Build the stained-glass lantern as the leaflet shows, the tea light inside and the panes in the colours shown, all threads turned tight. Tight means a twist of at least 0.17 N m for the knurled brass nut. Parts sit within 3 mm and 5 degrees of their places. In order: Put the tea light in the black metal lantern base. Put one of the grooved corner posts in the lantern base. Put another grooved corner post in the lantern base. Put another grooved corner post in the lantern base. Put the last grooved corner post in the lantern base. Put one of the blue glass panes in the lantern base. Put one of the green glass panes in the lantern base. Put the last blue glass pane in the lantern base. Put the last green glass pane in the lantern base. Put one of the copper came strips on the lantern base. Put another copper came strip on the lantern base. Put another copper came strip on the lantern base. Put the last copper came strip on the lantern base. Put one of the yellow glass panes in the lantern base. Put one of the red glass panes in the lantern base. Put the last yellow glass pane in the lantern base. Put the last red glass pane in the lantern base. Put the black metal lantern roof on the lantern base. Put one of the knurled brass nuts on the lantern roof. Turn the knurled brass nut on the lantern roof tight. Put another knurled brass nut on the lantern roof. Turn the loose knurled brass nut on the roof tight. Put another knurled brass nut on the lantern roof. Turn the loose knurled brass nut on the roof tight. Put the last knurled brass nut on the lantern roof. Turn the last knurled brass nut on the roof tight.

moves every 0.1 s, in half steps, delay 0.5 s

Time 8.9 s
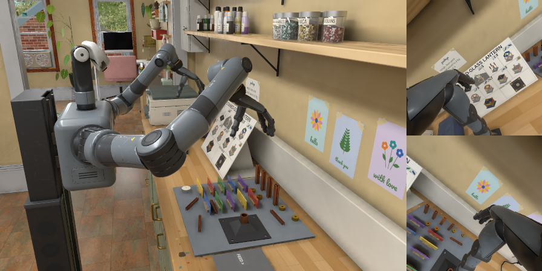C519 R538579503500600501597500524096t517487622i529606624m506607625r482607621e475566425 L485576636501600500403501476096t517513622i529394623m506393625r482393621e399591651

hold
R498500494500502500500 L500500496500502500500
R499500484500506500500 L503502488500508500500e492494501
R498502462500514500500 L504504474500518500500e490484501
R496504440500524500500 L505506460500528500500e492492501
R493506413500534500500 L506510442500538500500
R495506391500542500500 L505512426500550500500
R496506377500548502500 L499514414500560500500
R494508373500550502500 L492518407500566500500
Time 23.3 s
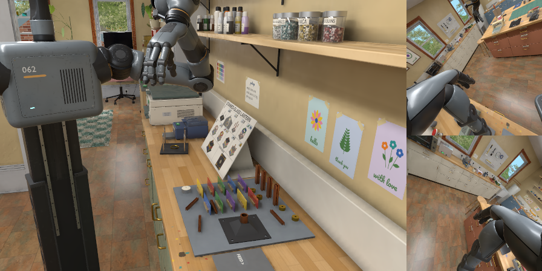C519 R332528354500600500456500410096t517487622i529606623m506607625r482607621e280498438 L471528461500600500544500590096t517513622i529394623m506393625r482393621e499542544

B535500501
B547500501
B554500501
B557500500
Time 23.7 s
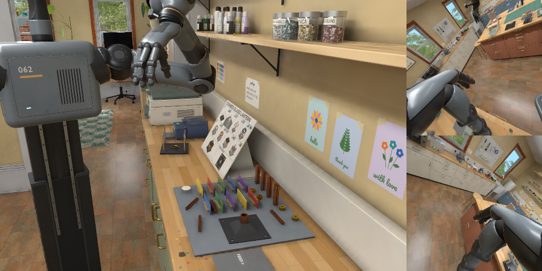C519 R327527355500600500452500412096t517487622i529606623m506607625r482607621e278499440 L469527457501600499547500588096t517513622i529394623m506393625r482393621e500542538

B555500500
B549500500
B538500500
B524500500
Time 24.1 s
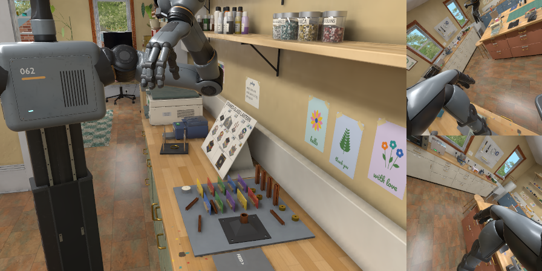C519 R337527339500600500453500412096t517487622i529606623m506607625r482607621e288499424 L479528442500600500547500588096t517513622i529394623m506393625r482393621e509542523

B510500501
B501500506
B499500510
B500500510
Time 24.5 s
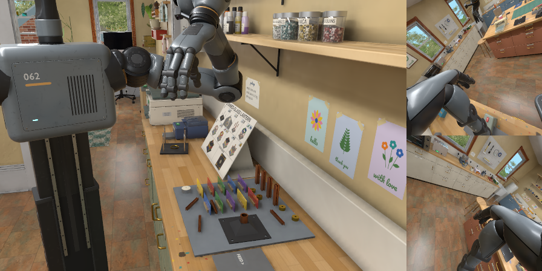C519 R349528319500600501453500412096t517487622i529606623m506607625r482607621e299499406 L492528422500600500547500588096t517513622i529394623m506393625r482393621e520542505

L504500500 B500500506
R506504492
B500500503
B500500504
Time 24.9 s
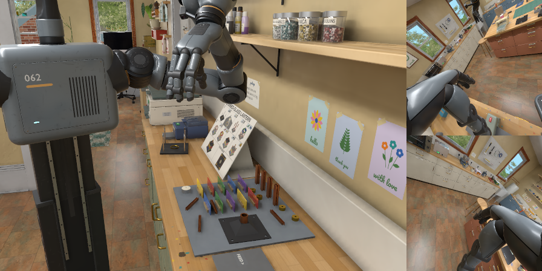C519 R351528319500600500454500411096t517487622i529606623m506607625r482607621e301499403 L492528423500600500546500589096t517513622i529394623m506393625r482393621e521542505

B500500506
B500500508
B500500510
B500500511
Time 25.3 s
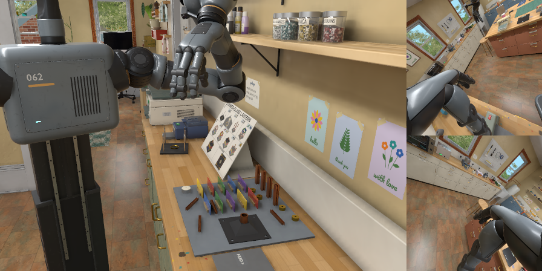C519 R354528318500600500455500411096t517487622i529606623m506607625r482607621e302499402 L494528424500600500545500589096t517513622i529394623m506393625r482393621e521542507

B500500512
B500500513
B500500514
B500500515
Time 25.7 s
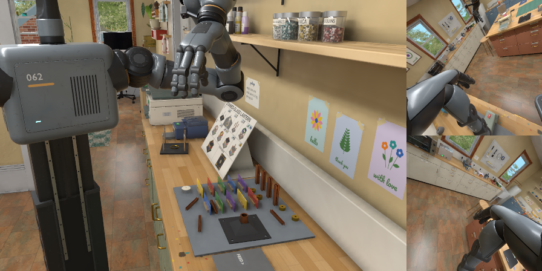C519 R358528317500600500457500410096t517487622i529606623m506607625r482607621e304499400 L495528427500600500543500590096t517513622i529394623m506393625r482393621e521542510

B500500515
B500500516
B500500517
B500500518
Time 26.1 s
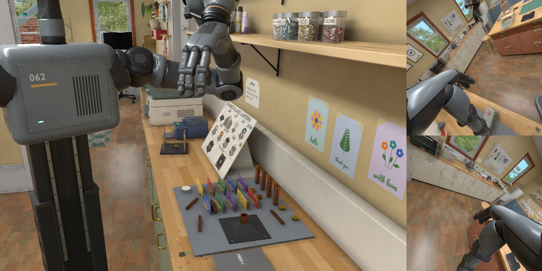C519 R364528316500600500460500408096t517487622i529606623m506607625r482607621e308499396 L497528430500600500539500592096t517513622i529394623m506393625r482393621e520542514

B500500518
B500500518
B500500518
B500500518
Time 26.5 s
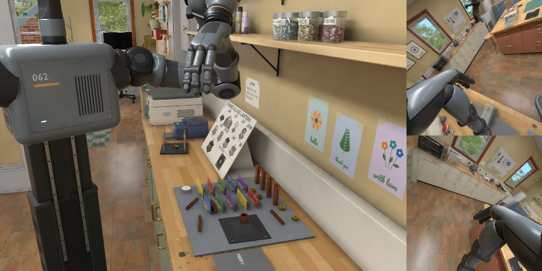C519 R372528315500600500465500406096t517487622i529606623m506607625r482607621e312499392 L500528436500600500535500594096t517513622i529394623m506393625r482393621e518542520

B500500517
B500500517
B500500517
B500500517
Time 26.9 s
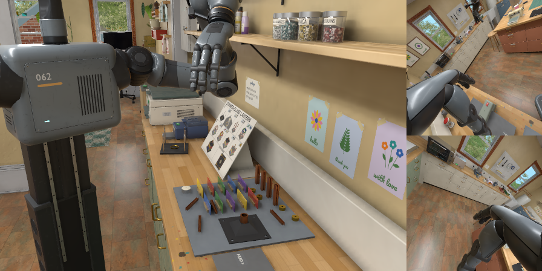C519 R383528314500600500471500404096t517487622i529606623m506607625r482607621e317499388 L502528442500600500529500596096t517513622i529394623m506393625r482393621e516542527

B500500515
B500500514
B500500513
B500500513
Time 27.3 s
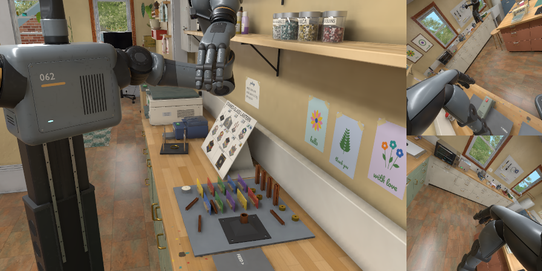C519 R390528314500600500475500403096t517487622i529606623m506607625r482607621e322499384 L504528447500600500525500597096t517513622i529394623m506393625r482393621e514542534

B500500511
B500500510
B500500508
B500500507
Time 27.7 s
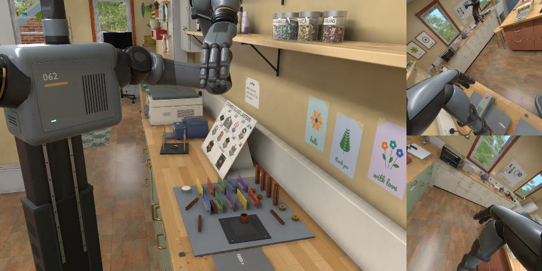C519 R398528314500600500479500402096t517487622i529606623m506607625r482607621e327499381 L506528452500600500521500598096t517513622i529394623m506393625r482393621e512542539

B500500506
B500500504
B500500503
hold
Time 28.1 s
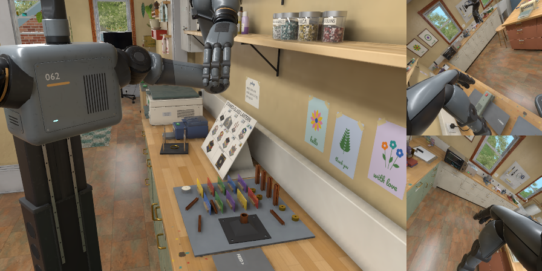C519 R403528314500600500482500402096t517487622i529606623m506607625r482607621e330499379 L507528456500600500518500598096t517513622i529394623m506393625r482393621e510542542

hold
hold
hold
hold
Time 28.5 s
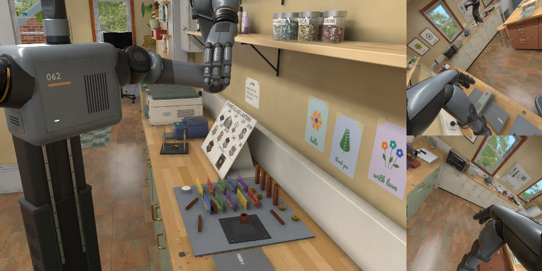C519 R406528314500600500483500401096t517487622i529606623m506607625r482607621e332499379 L507528457500600500516500599096t517513622i529394623m506393625r482393621e509542544

hold
hold
hold
hold
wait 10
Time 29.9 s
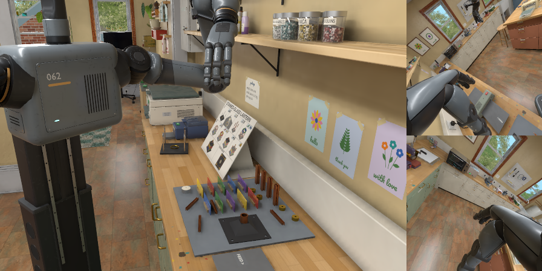C519 R406528314500600500483500401096t517487622i529606623m506607625r482607621e332499379 L507528457500600500516500599096t517513622i529394623m506393625r482393621e509542544

B493500500
B483500500
B479500500
B487500500
B496500507
B500500521
R521510487 L519508487 B501500540
L514506495 B501500556
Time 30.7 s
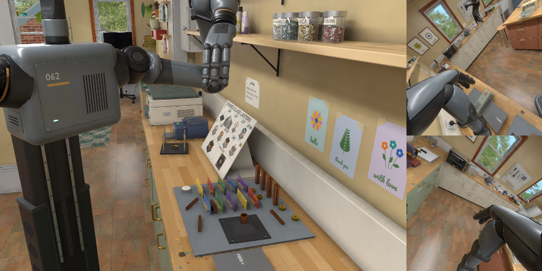C519 R402528317500600501484501401096t517487622i529606623m506607625r482607621e328499382 L504528460500600500516500599096t517513622i529394623m506393625r482393621e505542548

R506496506 L503500508 B500500566
B499500568
B500500566
B500500559
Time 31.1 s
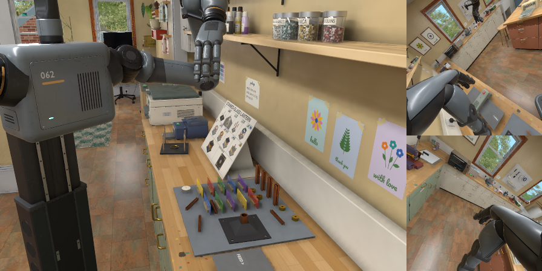C519 R410528319500600500489501401096t517487622i529606623m506607625r482607621e332499380 L503528467501600500511500599096t517513622i529394623m506393625r482393621e501542554

B500500546
B500500530
L500500494 B500500512
R492500497
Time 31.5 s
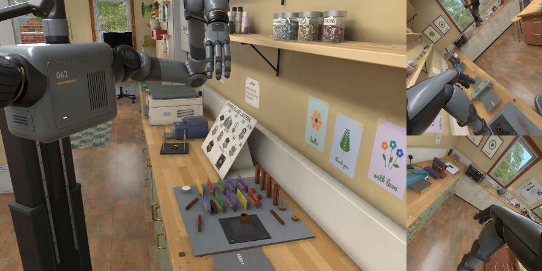C519 R443527328500600500509500400096t517487622i529606623m506607625r482607621e356499371 L506528492500600500491500600096t517513622i529394623m506393625r482393621e486542576

R490498499 L494498500
hold
hold
hold
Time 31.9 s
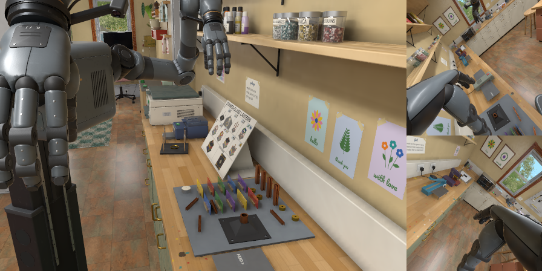C519 R461528334500600500519500402096t517487622i529606623m506607625r482607621e368499368 L506528503500600500481500598096t517513622i529394623m506393625r482393621e477542585

hold
hold
hold
hold
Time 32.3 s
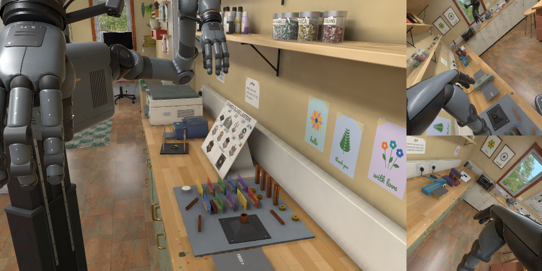C519 R458528333500600500518500402096t517487622i529606623m506607625r482607621e367499369 L505528502501600500482500598096t517513622i529394623m506393625r482393621e478542585

hold
Lr500502500
Lr502520501
Lr504551488
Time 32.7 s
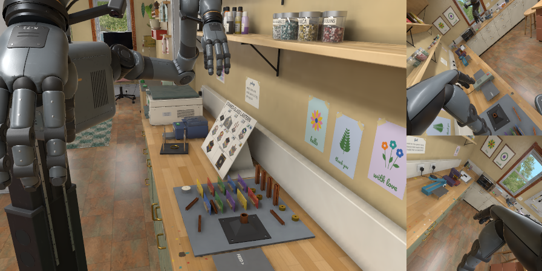C519 R459528333500600500518500402096t517487622i529606623m506607625r482607621e367499369 L505528502500600500482500598096t517513622i529394623m506393625r482393621e478542585

Lr505562459
Lr503543450
hold
hold
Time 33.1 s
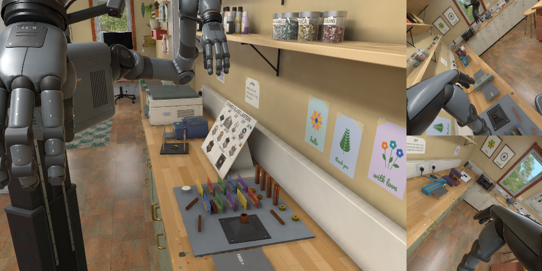C519 R459528333500600500518500402096t517487622i529606623m506607625r482607621e367499369 L506528502500600500482500598096t517513622i529394623m506393625r483399622e478542585

Lr500500494
L500502500t500497501i500502501m500503500r500499495
L504510502500502500500t500492502i499508501m500508500
L508524503500504502500t500488502i499511501m500512500
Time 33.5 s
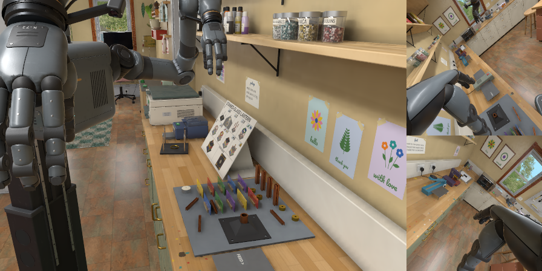C519 R459528333500600500518500402096t517487622i529606623m506607625r482607621e367499369 L505528502500600500482500598096t517513622i529394623m506393625r487461572e478542585

L516548507500508504500t500490501i499511500m500512500
L523572510500512504500t500489500i499511500m500512500
L527596516498516504500t500491500i499510500m500511500
L527612520498518504500t500492500i500505500m500505500
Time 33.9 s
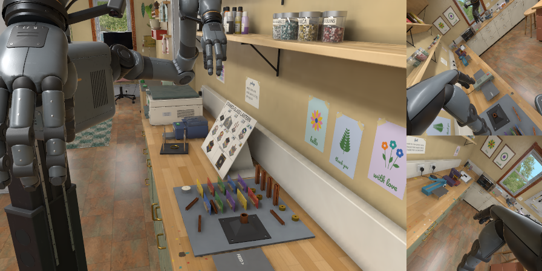C519 R459528333500600500518500402096t517487622i529606623m506607625r482607621e367499369 L506529502500600500482500598096t517510623i529397625m506396625r487460567e477543585

L520620525498518504500t500496500i500504500m500504500
L512622529498516502500t500497500i500502500
L504620534498514500500t500499500
L498620538498514500500t500491500i500505500m500505500r500500498
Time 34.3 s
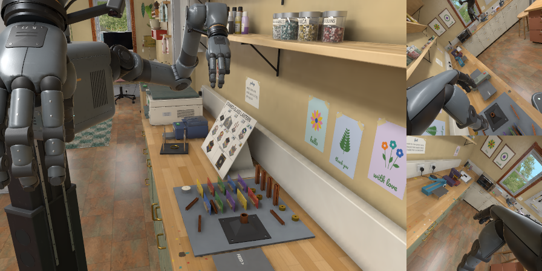C519 R459528333500600500518500402096t517487622i529606623m506607625r482607621e367499369 L510543504497600499491500600067t517496624i527413625m506412625r487460567e473552586

L489618541498514500500t500500499i500501500m500501500r500500501
L481616545498512500500t500501500i500499500m500499500r500500501
L473614548498512498500r500500501
L467610552500512498500
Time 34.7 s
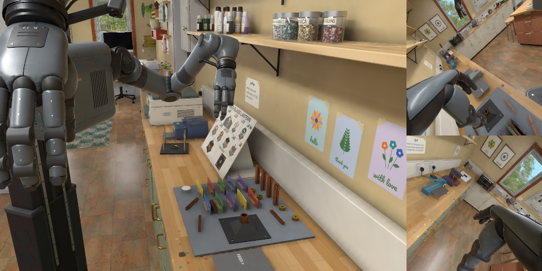C519 R459528333500600500518500402096t517487622i529606623m506607625r482607621e367499369 L513569510495600498503502600059t517491624i527416625m506416625r487460567e462563589

L459608553500510498500
L453604553500510498500
L446600555502510496500
L442598556502510496500
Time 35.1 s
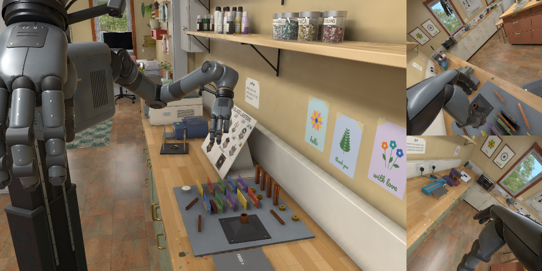C519 R459528333500600500518500402096t517487622i529606623m506607625r482607621e367499369 L509598521496600497513504599058t517491624i527416625m506416625r487460567e447571592

L438594556502510496500
L436588556502510498500
L441576548502508498500
L449564541502506498500
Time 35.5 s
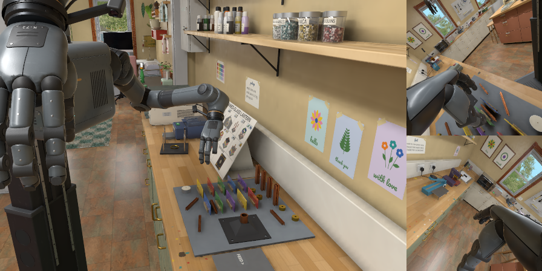C519 R459528333500600500518500402096t517487622i529606623m506607625r482607621e367499369 L500618532497600497520503598058t517491624i527416625m506416625r487460567e431573595

L464542528502506498500
L479526517
L490512507
L496504502502500500500
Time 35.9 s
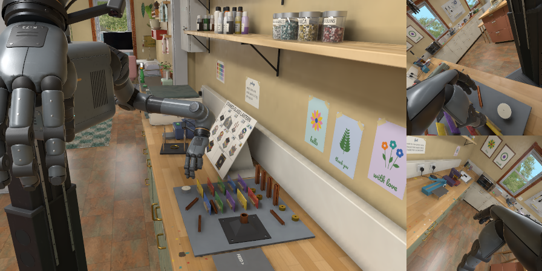C519 R459528333500600500518500402096t517487622i529606623m506607625r482607621e367499369 L487637544499600498527502596058t517491624i527416625m506416625r487460567e417572597

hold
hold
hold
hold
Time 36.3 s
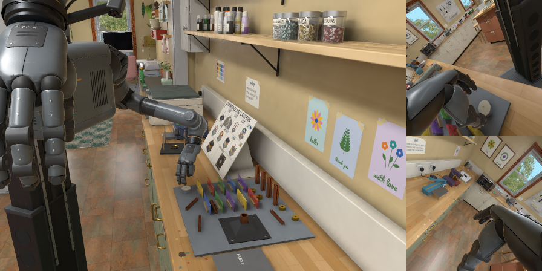C519 R459528333500600500518500402096t517487622i529606623m506607625r482607621e367499369 L482643548500600499529501596058t517491624i527416625m506416625r487460567e412571597

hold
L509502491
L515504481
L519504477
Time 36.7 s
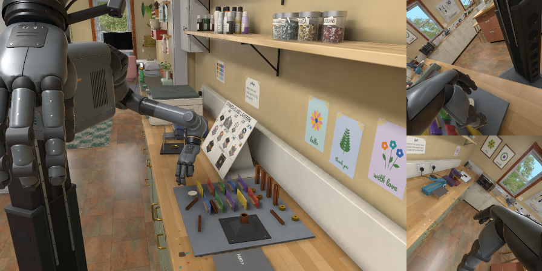C519 R459528333500600500518500402096t517487622i529606623m506607625r482607621e367499369 L482643548500600500529500596058t517491624i527416625m506416625r487460567e412571597

L517504477
L511502487
L502502496
hold
hold
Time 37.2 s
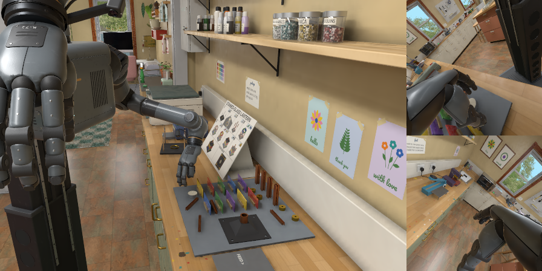C519 R459528333500600500518500402096t517487622i529606623m506607625r482607621e367499369 L484644545500600500529500596058t517491624i527416625m506416625r487460567e415572596

hold
hold
hold
L507500486
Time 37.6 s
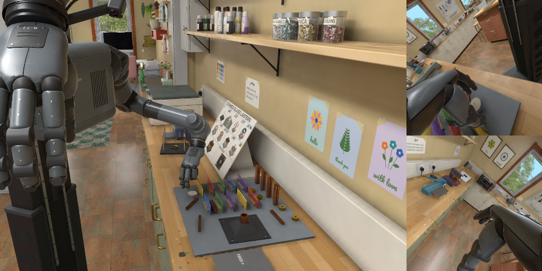C519 R459528333500600500518500402096t517487622i529606623m506607625r482607621e367499369 L486645543500600500529500596058t517491624i527416625m506416625r487460567e417573595

L514502475
L518502471500498500500
L516502473
L509500483
hold
